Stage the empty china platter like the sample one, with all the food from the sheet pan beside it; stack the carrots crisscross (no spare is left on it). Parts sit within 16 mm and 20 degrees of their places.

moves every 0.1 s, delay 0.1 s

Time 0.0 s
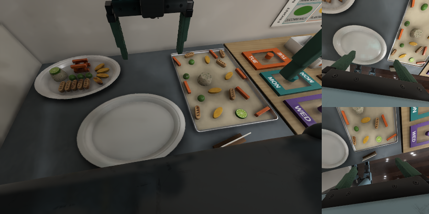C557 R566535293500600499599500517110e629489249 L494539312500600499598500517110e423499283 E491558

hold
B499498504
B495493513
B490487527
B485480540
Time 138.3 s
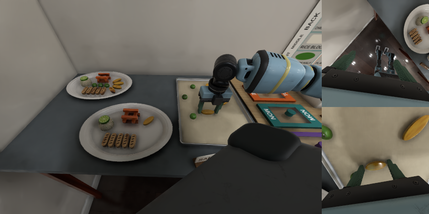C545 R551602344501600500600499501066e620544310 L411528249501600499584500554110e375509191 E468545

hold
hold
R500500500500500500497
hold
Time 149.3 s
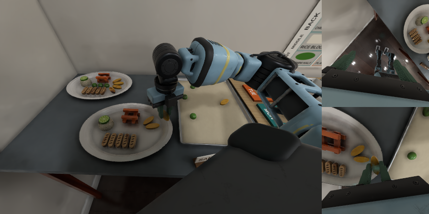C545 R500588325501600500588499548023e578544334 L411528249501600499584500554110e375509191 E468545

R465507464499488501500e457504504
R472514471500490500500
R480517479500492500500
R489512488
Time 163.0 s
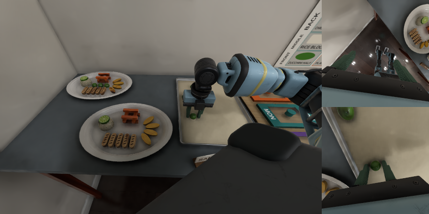C545 R533602338500600501600500495038e608550319 L411528250501600499584500554110e375509191 E468545

R500500500500500500497
hold
R500500500500500500497
hold
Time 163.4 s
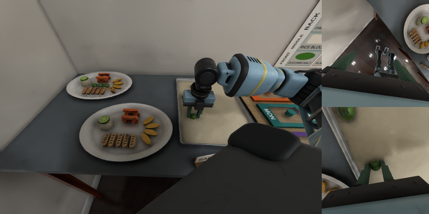C545 R533602338500600501600500495030e608550319 L411528250501600499584500554110e375509191 E468545

hold
R500500500500500500497
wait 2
R500492500
R499483499
R493474498499498500500
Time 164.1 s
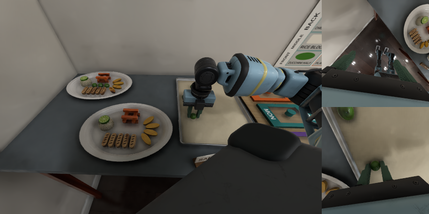C545 R533600338500600501600500495028e608549320 L411528249501600499584500554110e375509191 E468545

R483469496499497500500e485493512
R468473492500496500500e470495520
R455481489500495500500e458500524
R447489487500495500500e450503524
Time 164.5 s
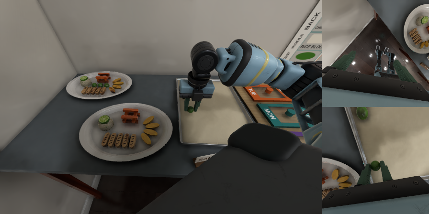C545 R526589336500600500600500499028e601547324 L411527249501600499584500554110e375509191 E468545

R445495487500495500500e447503521
R445500486500494500500e445504517
R445500486500494501500e445501513
R446500486500495501500e447491509
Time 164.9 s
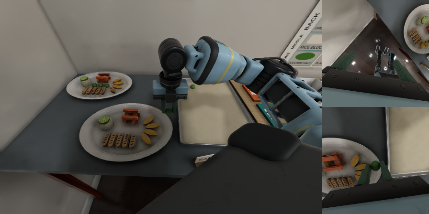C545 R502586330501600500600499508028e577548334 L411528250501600499584500554110e375509191 E468545

R446500486500495500500e447489505
R446501486500495500500e445494500
R448505487500495500500e447501496
R455507489500495501500e458501495
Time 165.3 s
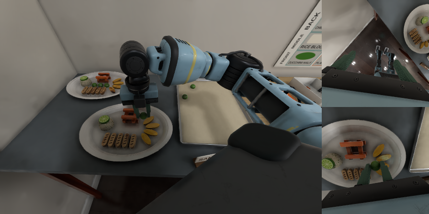C545 R476587323501600500599499516028e547546335 L411528250501600499584500554110e375509191 E468545

R467509492500496501500e470503495
R483505496500498501500
hold
R500500500
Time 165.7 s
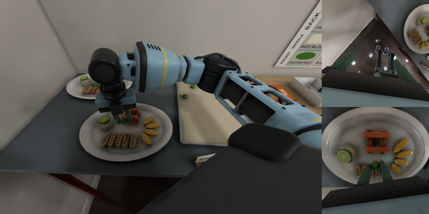C545 R464589320500600500598500521028e539546333 L411527249501600499584500554110e376509191 E468545

hold
R500502500
R500512500
R499522500
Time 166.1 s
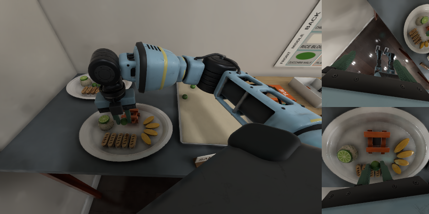C545 R464589320500600500598500521028e539546333 L411527249501600499584500554110e375509191 E468545

R499524500
R500521501
R500516500
R500511500
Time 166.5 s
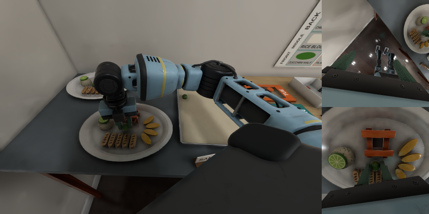C545 R464599320500600500598500521028e539551333 L411527249501600499584500554110e375509191 E468545

R500506500
R500503500500500500511
hold
hold
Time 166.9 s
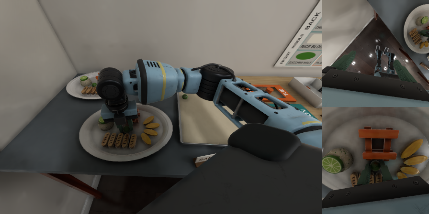C545 R464602320500600500598500521039e540553333 L411527249501600499584500554110e375509191 E468545

hold
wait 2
R500491500
R500482500
R500475500
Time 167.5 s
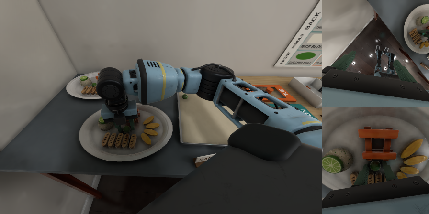C545 R464600320500600500598500521039e539552333 L411527249501600499584500554110e375509191 E468545

R502473501500499500497
R512476508500496500500e512483504
R524481517500492500500e523488505
R533488525500489500500e533495505
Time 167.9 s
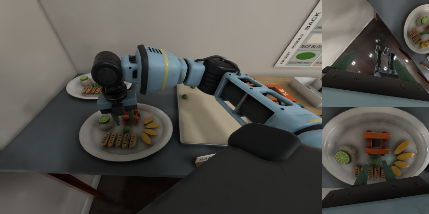C545 R466590321500600500597500524039e541546334 L411527249501600499584500554110e376509191 E468545

R538495530500487500500e538498504
R541499531500486500500e542498503
R541499531500486500500
R542499531500486499500
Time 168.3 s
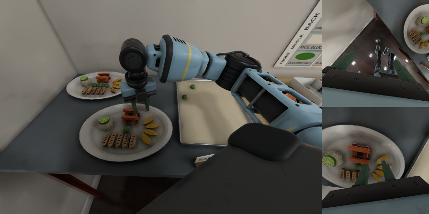C545 R484587335499600500590501544036e562545336 L411528249501600499584500554110e375509191 E468545

R541499531501486499500
R541500531501486500500
R541500531500486500500
R541501530500486499500e532496492
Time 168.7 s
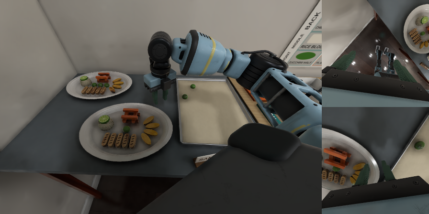C545 R499586347499600500580500560036e575545334 L411527249501600499584500554110e375509191 E468545

R541501530500486499500
R540502531500486500500
R539506530500487500500
R534510525501488499500
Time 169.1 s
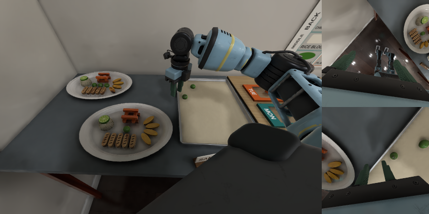C545 R519587363499600500564500577036e590544330 L411527249501600499584500554110e375509191 E468545

R525512519501490499500
R513508510500494500500
R504503503
hold
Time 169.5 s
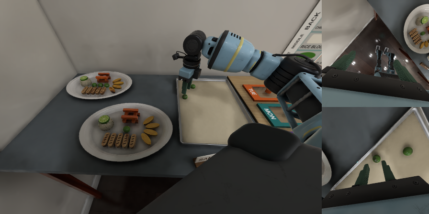C545 R528591369500600500554500584036e593545329 L411527249501600499584500554110e375509191 E468545

hold
R499510502
R499520504
R499523503
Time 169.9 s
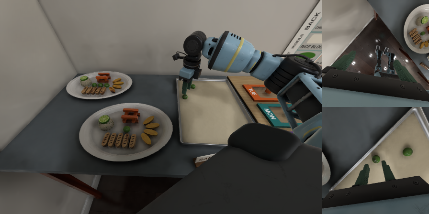C545 R528593370500600500554500584036e593546329 L411527249501600499584500554110e375509191 E468545

R499518501e500502500
R500513499
R500508500
R500504500
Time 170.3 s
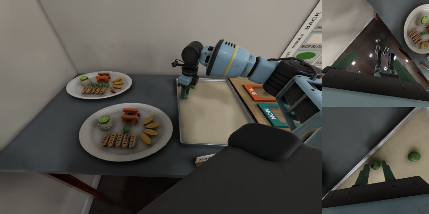C545 R528601370500600500554500584036e593548328 L411527249501600499584500554110e375509191 E468545

hold
R500500500500500500497
R500500500500500500496
hold
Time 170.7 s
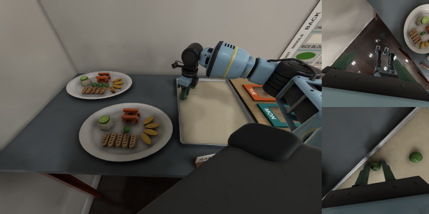C545 R528602370500600500554500584034e593548328 L411527249501600499584500554110e375509191 E468545

R500500500500500500497
hold
R500500500500500500497
hold
hold
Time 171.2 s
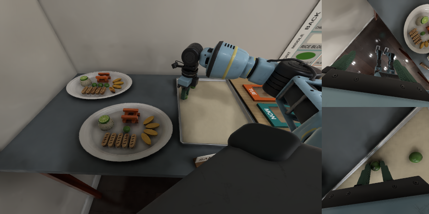C545 R528602370500600500554500584028e593548328 L411527249501600499584500554110e375509191 E468545

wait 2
R500492500
R499483499
R494474495500496500500
R486469490500490499500
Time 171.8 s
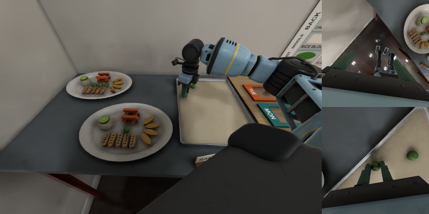C545 R528597370500600500554500584028e593547328 L411527249501600499584500554110e375509191 E468545

R474473483500486499500
R465481477500485500500
R460490473500484500500e477497508
R458495472500484500500e474497508
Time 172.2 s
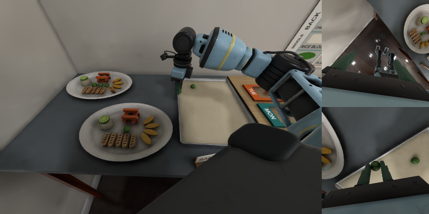C545 R515586362500600500535500594028e587544331 L411527249501600499584500554110e375509191 E468545

R458499472500484500500e470499508
R458501472499484500500e469502507
R458500472499483500500e467502506
R458500472500483500500e464500505
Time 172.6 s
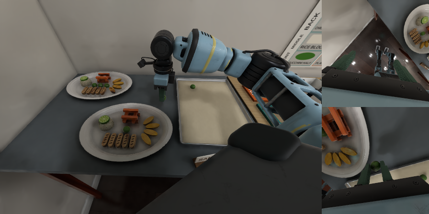C545 R497586349500600500510500599028e574544335 L411528249501600499584500554110e375509191 E468545

R458500472500484500500e463499503
R458500471500484500500e461500501
R458500472500484500500e460500499
R458501472500484500500e459500497
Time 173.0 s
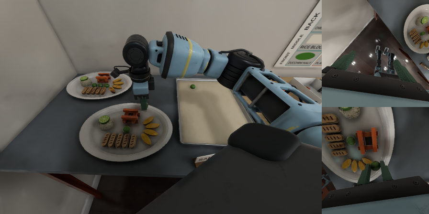C545 R479586337501600500485500599028e557544336 L411528250501600499584500554110e375509191 E468545

R458502472500484501500e459499495
R459503472500484501500
R465505476500486500500
R472506482500489500500
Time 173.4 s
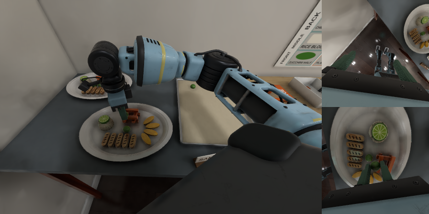C545 R459587323501600500460500592028e535544332 L411527249501600499584500554110e376509191 E468545

R484505490500494500500
R495502497500498501500
hold
hold
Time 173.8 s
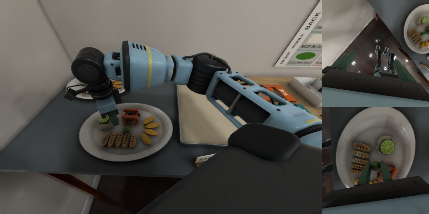C545 R455589320500600500454500589028e531544331 L411527249501600499584500554110e375509191 E468545

R500512500
R500523500
R500526500
R500522500
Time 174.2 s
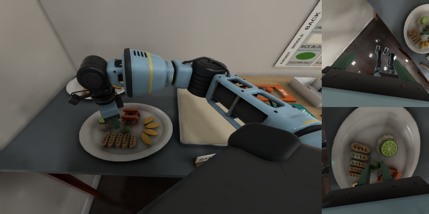C545 R455595320500600500455500589028e531547331 L411527249501600499584500554110e375509191 E468545

R500517500
R500511500
R500506500
R500503500500500500508
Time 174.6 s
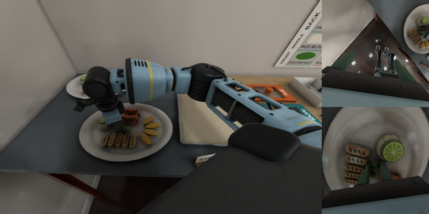C545 R455601320500600500455500589029e532551331 L411527249501600499584500554110e375509191 E468545

hold
hold
hold
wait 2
R500490500e500491501
